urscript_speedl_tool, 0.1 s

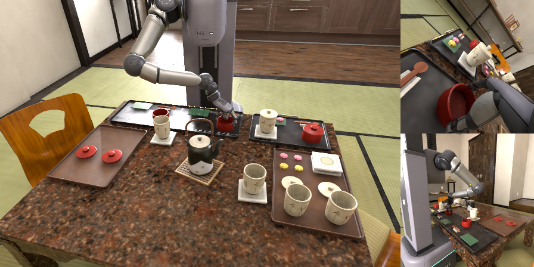R 99 620 960, 0 100 0, 87 0 -49, 75, tips 11 -3 104, 20 85 106, 5 83 105, -8 36 47. Base. Camera 996, -2 58 81, 100 3 0

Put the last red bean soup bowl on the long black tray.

speedl(in_tool([-0.001, -0.004, 0.007, 0.00, 0.00, 0.00]), a=5)
rq_move(65)
set_thumb([0.000, 0.000, 0.000])
set_index([0.000, 0.000, 0.000])
set_middle([0.000, 0.000, 0.000])
set_ring([0.000, 0.000, 0.000])
set_base([0.000, 0.000, 0.00])
